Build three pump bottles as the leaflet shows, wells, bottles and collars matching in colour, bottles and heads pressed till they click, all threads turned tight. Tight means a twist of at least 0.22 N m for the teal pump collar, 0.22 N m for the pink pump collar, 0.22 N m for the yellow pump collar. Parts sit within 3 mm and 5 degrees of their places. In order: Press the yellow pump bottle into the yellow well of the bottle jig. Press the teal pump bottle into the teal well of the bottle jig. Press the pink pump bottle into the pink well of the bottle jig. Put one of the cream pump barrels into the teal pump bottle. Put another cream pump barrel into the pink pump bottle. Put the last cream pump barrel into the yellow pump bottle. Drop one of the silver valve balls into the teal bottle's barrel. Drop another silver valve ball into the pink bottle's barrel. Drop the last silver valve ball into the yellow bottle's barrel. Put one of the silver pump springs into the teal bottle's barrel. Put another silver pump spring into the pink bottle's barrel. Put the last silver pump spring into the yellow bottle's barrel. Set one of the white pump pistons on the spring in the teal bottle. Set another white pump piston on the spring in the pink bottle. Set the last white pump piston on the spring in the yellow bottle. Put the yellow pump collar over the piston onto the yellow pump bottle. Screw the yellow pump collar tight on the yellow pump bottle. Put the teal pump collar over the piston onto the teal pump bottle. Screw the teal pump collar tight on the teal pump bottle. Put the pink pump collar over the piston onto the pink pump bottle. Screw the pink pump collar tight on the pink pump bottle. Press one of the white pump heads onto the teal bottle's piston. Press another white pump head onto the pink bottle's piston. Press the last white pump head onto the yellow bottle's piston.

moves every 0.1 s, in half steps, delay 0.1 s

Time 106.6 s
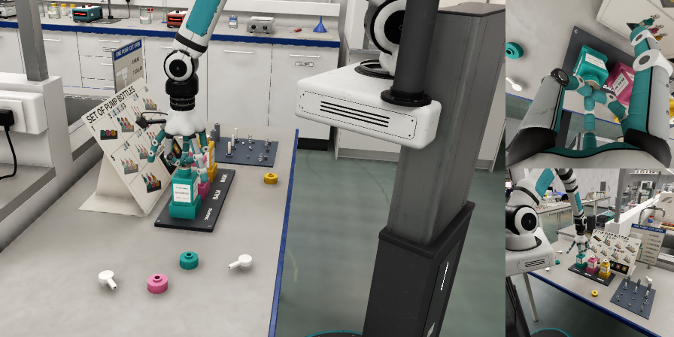C525 R458623516500600500560500580003t500491631i589471645m506507632r494508632l401468641e509472513

Rm500501500r499500500
Rm501501500r499501500
Rt500500499l501500501
Rt500497500m502503500r498503500l500500501
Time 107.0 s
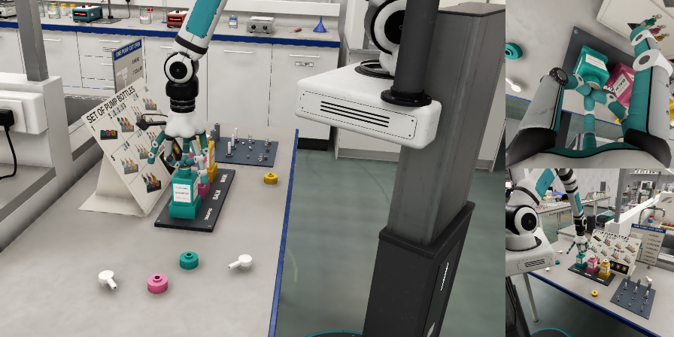C525 R458624516500600500560500580005t500489632i589471645m506507632r493509632l401468641e509472513

Rt500494500i510497495m504505500r497505500l495498496
Rt500494501i513496492m503505500l491497493
Ri513496492m502504501
Rt500498501i513496491l494498495
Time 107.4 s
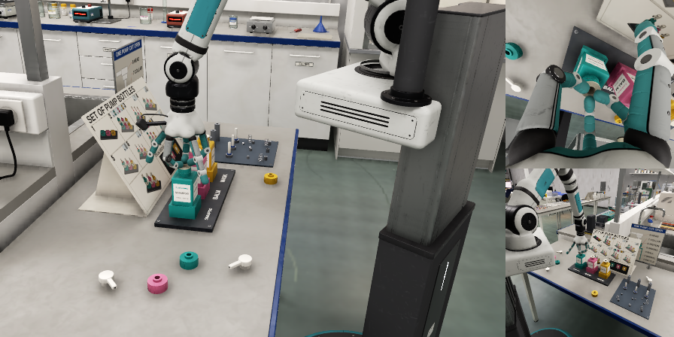C525 R458624516500600500560500580015t500485632i596468641m510511632r490513632l399467639e509472513

Rl496499496
Ri508498494l496499497
Ri505498495m500501500
hold
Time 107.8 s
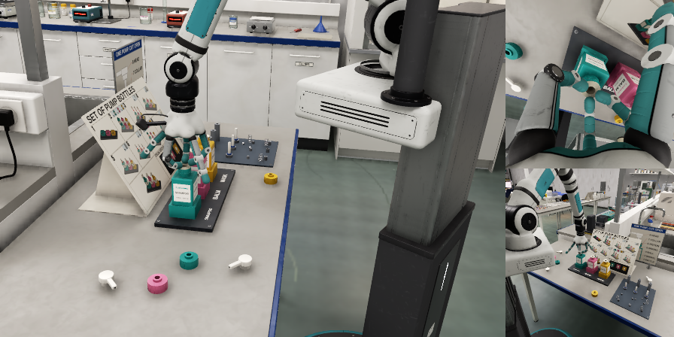C525 R458624516500600500560500580018t500483632i609465632m510513632r490514632l394466636e509472513

R504494502i502499498l496499497
R504472505l496499496
R509450514500498500500l496499496
R519450544l497499497
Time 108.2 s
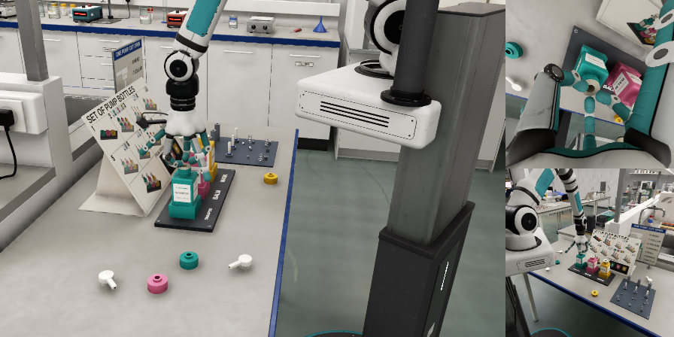C525 R458623516500600500560500580019t500483633i612463629m510514632r490514632l391465633e510471513

R530464575500498500500l498499498
R537480592
R538494598500498500500
R538506598
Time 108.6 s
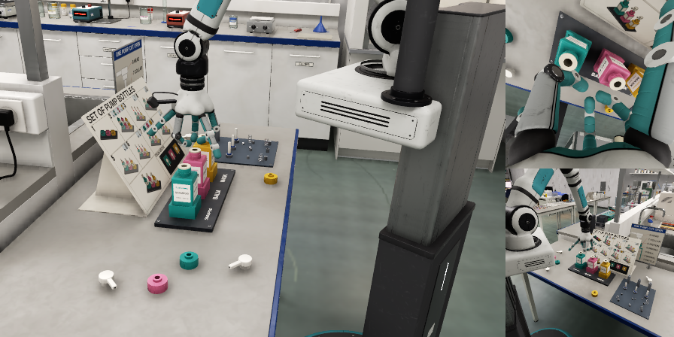C525 R463613531500600500559500581019t500483633i613463629m510514632r490514632l388464629e517465520

R536510597500498500500
R538512598
R538512598502498501500
R539512596503498499500
